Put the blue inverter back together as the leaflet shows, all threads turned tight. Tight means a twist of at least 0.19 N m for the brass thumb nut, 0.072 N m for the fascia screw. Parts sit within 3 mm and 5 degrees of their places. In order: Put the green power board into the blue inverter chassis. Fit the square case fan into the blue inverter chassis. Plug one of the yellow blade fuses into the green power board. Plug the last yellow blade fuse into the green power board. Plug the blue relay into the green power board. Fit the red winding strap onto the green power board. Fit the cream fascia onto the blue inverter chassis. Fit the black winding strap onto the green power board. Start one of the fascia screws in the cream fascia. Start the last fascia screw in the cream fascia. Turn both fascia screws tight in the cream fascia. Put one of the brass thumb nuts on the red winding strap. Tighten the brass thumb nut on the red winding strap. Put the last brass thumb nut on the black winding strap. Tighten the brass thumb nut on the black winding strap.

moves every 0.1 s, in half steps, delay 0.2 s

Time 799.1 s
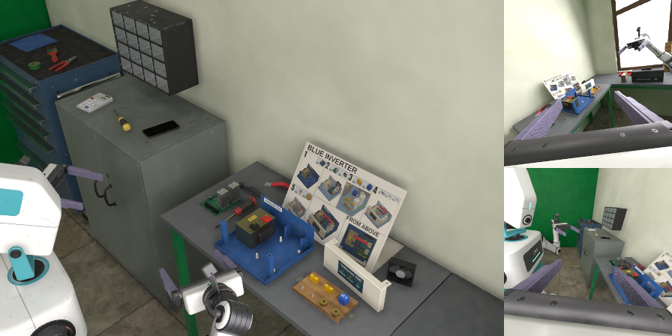C534 R454720482457529586590502544128e444758395 L367738580597512478477506403128e301805594

hold
R500496500 L500496500
R500488500e500488500 L500488500e500488500
R500478500e498476498 L500478500e500478498
R500466500e498466498 L500468500e500468498
R500458500e502460504 L500458500e500458504
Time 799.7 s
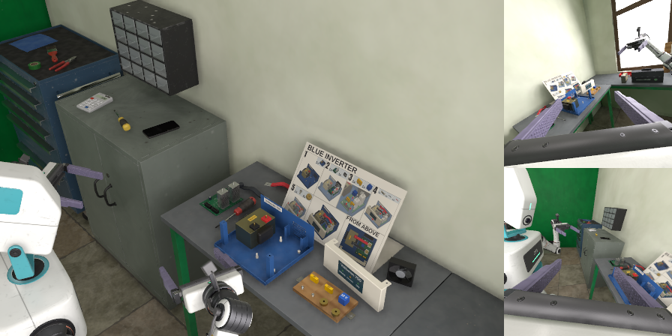C534 R454718482457529586590503544128e444757395 L367736580597512478477506403128e300804594

R500452500e505458508 L500450500e497450508
R500454500e504458504 L500452500e498452506
R500458500e500460500 L500458500e500460500
R500460500e500460498 L500462500e500462498
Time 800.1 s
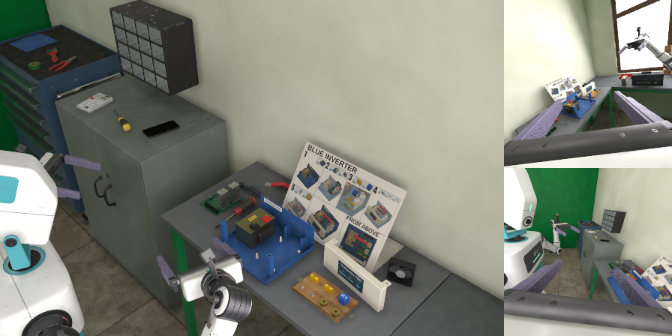C534 R454708482457529586590503544128e445748396 L367726580597512478477506403128e300794595

R500460500e500460500 L500460500e500462500
R500462500e498462498 L500462500e500462498
R500462500e498462498 L500462500e502462498
R500460500e500460500 L500460500e500460500
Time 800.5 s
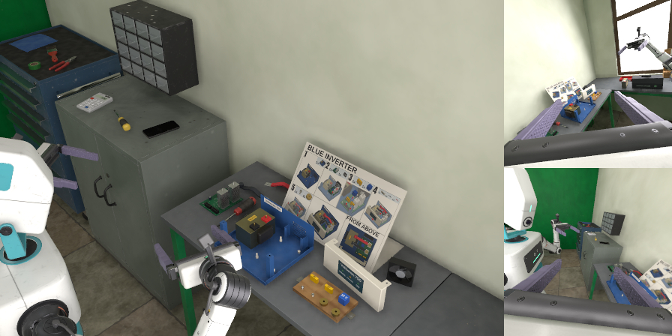C534 R454699482457529586590503544128e445739396 L367717580597512478477506403128e300785595

R500460500e500460502 L500458500e500458502
R500460500e500460500 L500460500e500460500
R500462500e500460500 L500462500e500462498
R500462500e498460498 L500462500e500464498
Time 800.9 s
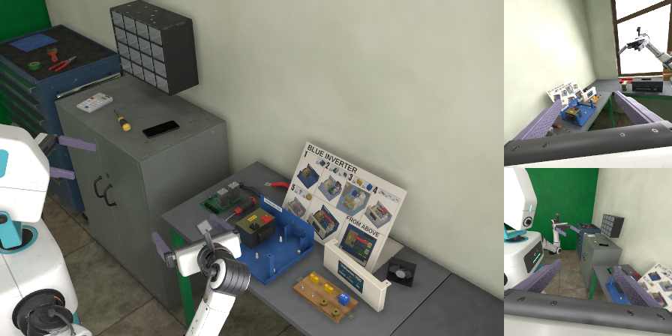C534 R454690482457529586590502544128e445730396 L367708580597512478477506403128e300776595

R500462500e498462498 L500462500e502462498
R500458500e500460500 L500460500e500460500
R500462500e500460500 L500462500e500462498
R500466500e498462496 L500464500e502466496
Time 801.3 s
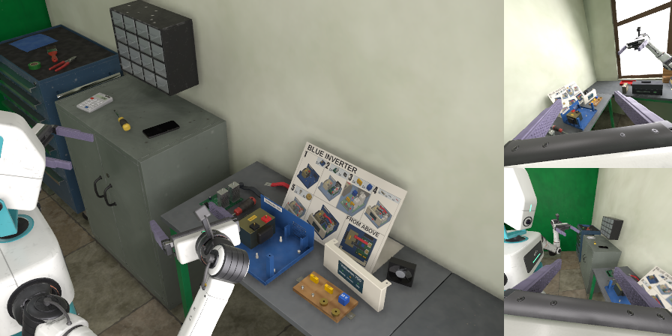C534 R454682482457529586590503544128e445721396 L367699580597512478477506403128e300767595

R500472500e493464491 L500472500e505472490
R500482500e495474492 L500482500e503482492
hold
hold
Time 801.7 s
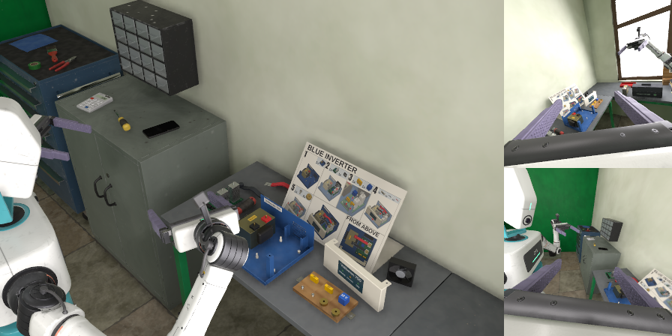C534 R454674482457529586590502544128e444713395 L367692580597512478477506403128e300760594

hold
hold
hold
B501500500
B506500500
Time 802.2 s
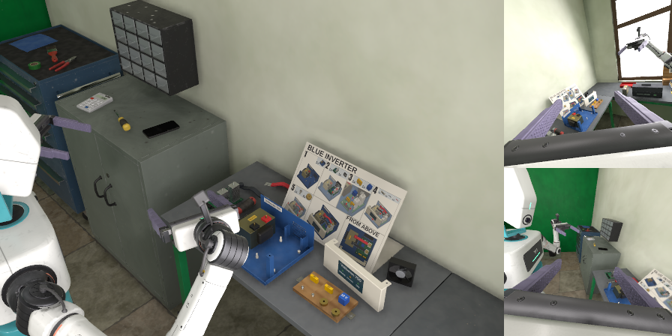C534 R454674482457529586590502544128e444711394 L367692580597512478477506403128e300759594

B515500499
B525500498
B534500497
B542500497
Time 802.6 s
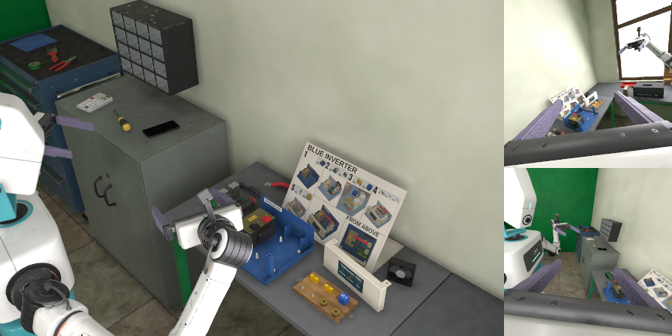C534 R457674485458529586590502544128e446711396 L370692582597512478477506403128e303759595

B550500497
B556500496
B561500495
B564499495
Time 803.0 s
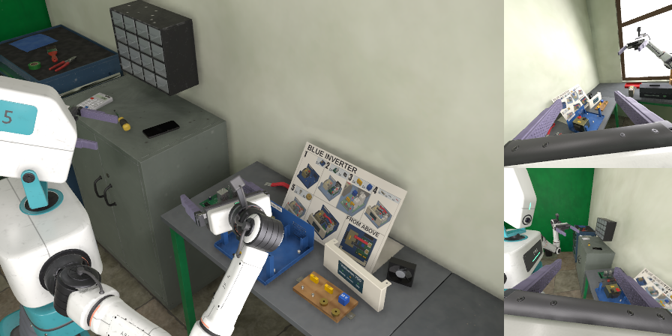C534 R473674495458529586590502543128e460711406 L387692594597512477476506403128e319759606

B566499495
B567500495
B566500495
B563500496
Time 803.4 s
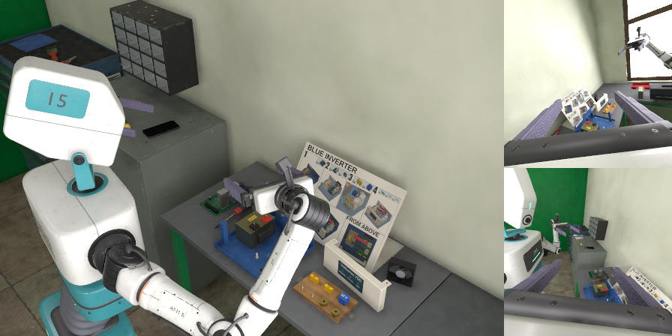C534 R497674510460529587591502541128e482711420 L413692610596512476475506403128e344759623

B559500496
B554500496
B548500496
B541500497
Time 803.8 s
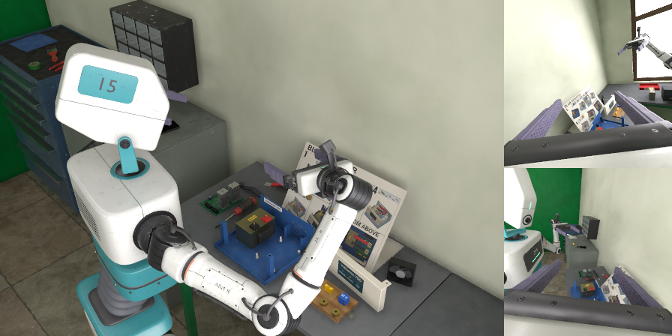C534 R520674524461529587591503540128e504711435 L438692625596512474473506404128e369759639

R498498498 B532500498
B523500499
B513500499
hold
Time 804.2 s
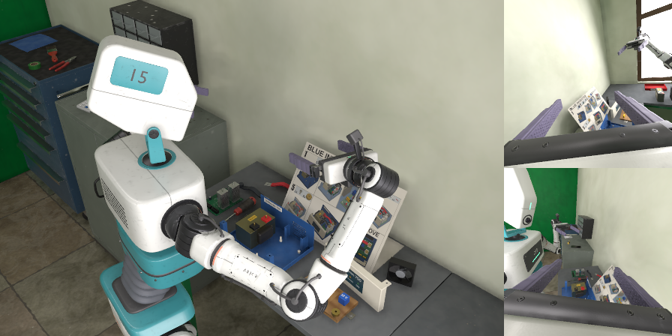C534 R535674532461529588592503540128e519711444 L453692634596512473473506404128e386759650

hold
hold
hold
hold
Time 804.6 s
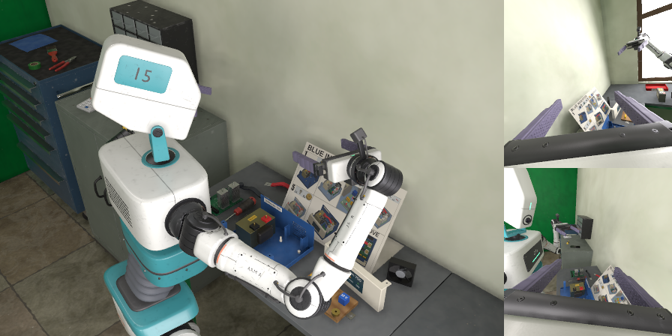C534 R536674533462529588592502540128e522711446 L454692635596512473472506404128e389759652

hold
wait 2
L502500500502500500500
L504500496504502500500
L509502493508504501500
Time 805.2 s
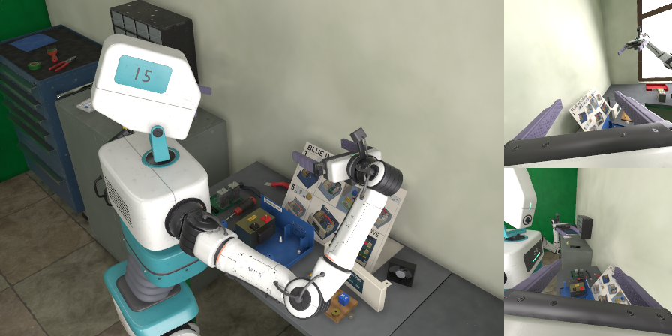C534 R536674533462529588592503539128e522711446 L454692635596512473472506404128e389759652

L515502491512506501500
L519502489516506501500
L523504486522508502500e513482515
L525508482526510502500e517480517
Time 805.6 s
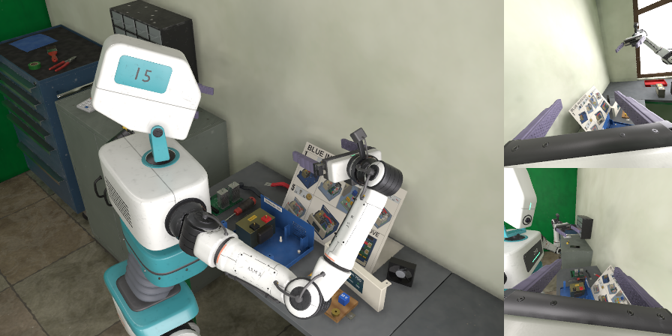C534 R536674533462529588592503539128e522711446 L456692634595514471470512405128e389758653

L528510480528512504500e515478519
L532512478530514504500
L534514478534514503500
L534518478538514503500
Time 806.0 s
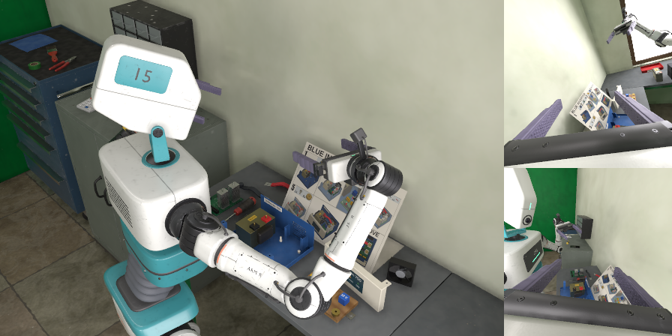C534 R536674533462529588592503539128e522711446 L462694630592523468462528412128e392753657

L534524476540516505500
L534530478542518505500
L534534480544520505500
L533538484546520505500
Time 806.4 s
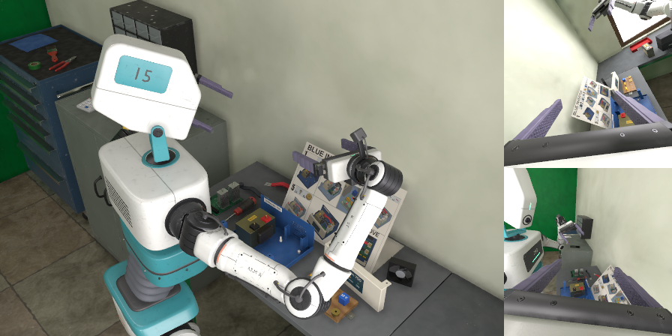C534 R536674533462529588592502539128e522711446 L470698625587536466451550428128e393746662

L531544488548520508500e507460519
L527550492548520508500e497456518
L522552498547522510500e497458518
L520556505547522510500e499458514
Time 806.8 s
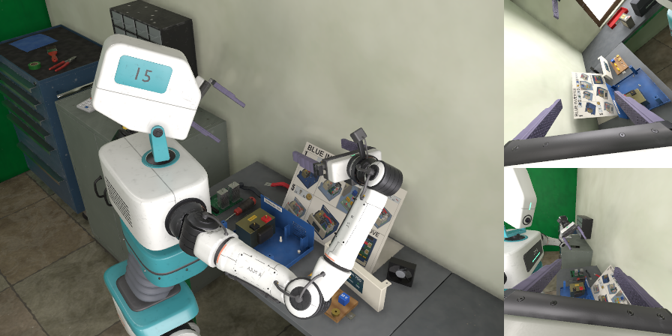C534 R536674533462529588592503539128e522711446 L477707622579552468439567458128e396737666

L517560513547522512500e497456512
L513562519545522513500e491458511
L506562525543522513500e487460509
L500562532543522515500e487466509
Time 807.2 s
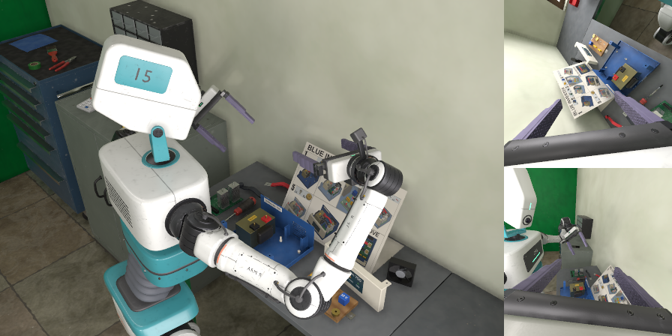C534 R536674533462529588592503539128e522711446 L482719623569569478429570496128e395728669

L495560538541522515500e488462505
L493558540537520517500e488468505
L487558543535520517500e484472503
L483556545533520518500e484470503
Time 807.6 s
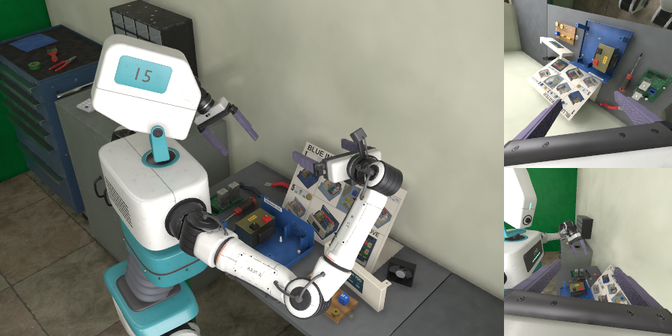C534 R536674533462529588592503539128e522711446 L483733629557582492423557530128e393719671

L481550545529518518500e482470503
L479546545525516518500e484474501
L477542542523516518500e486484501
L475538540521514516500e482486501
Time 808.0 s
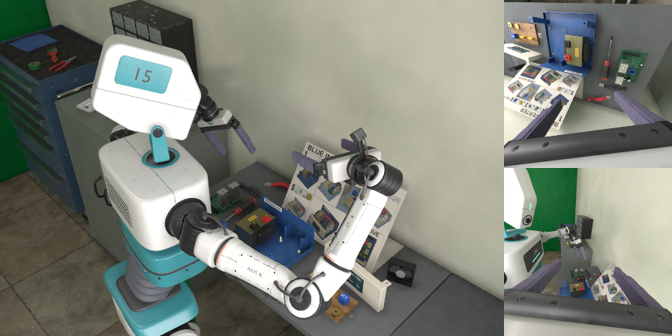C534 R536674533462529588592502539128e522711446 L479745639545589506423535554128e389713672

L475534538517512515500e486484499
L476530532515512515500e486484501
L478526528513510513500e490492499
L480522525509508511500e488494501
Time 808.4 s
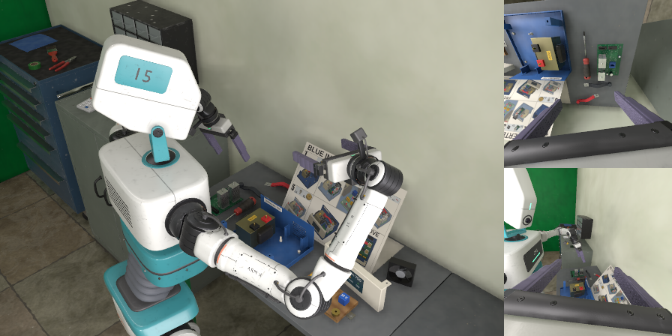C534 R536674533462529588592503539128e522711446 L474754648535593515427516566128e385709671

L484518521507506509500e490494499
L489512515506504506500e496496502
L491508509504504504500e496496500
L496504506
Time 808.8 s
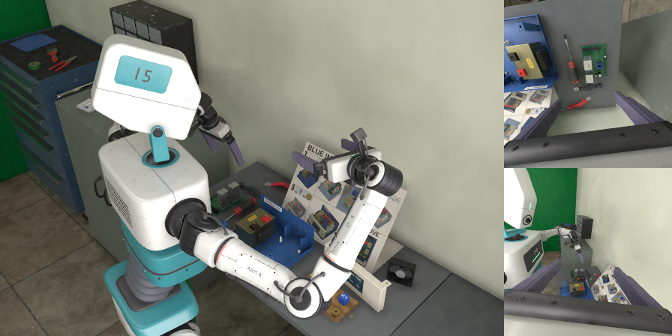C534 R536674533462529588592503539128e522711446 L469759654528594520431505572128e383707671

hold
hold
hold
R512522503494502502476 L493518491498500504460
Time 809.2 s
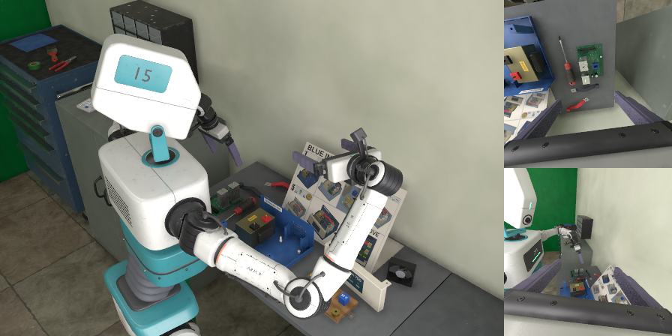C534 R536674533462529588592503539128e521711445 L468760655527594522432502573128e382707671

R528544506488506501500 L485538483496500506460
R541566509482510503500 L482552479495498508460
R547582510476510502500 L480560476493498510500
R553592510472512502500 L480558474493500510460
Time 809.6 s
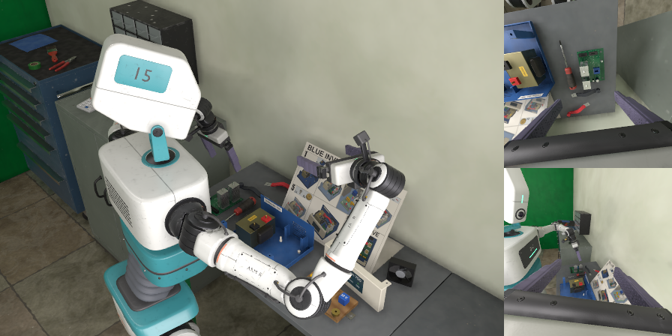C534 R540681534464534587593506536128e522712446 L466766653524595520432502573127e382708671

R557596510472514502500 L482552479495500510462
R560598508472514502500 L483542483495500508500
R560596508472516502500 L487534487496500506500
R559596510472518502500 L491524489
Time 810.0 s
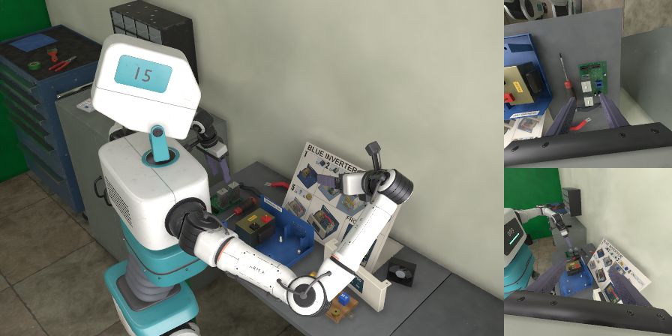C534 R552701536471551581596514526104e523713448 L462778648516597516431500573058e384712671

R559596510474520500500 L494514494498500502500
R560596508474520498500 L498508496
R560596508474520500500
R561596511476520498500 L500500500
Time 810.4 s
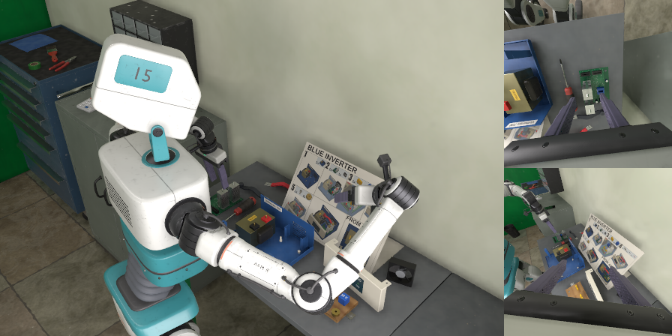C534 R565723539481566572598519509104e525716452 L460783646514598513431500573058e384713671

R562594509476522496500
R560594506476522496500
R560594508478522496500
R560594508478524496500
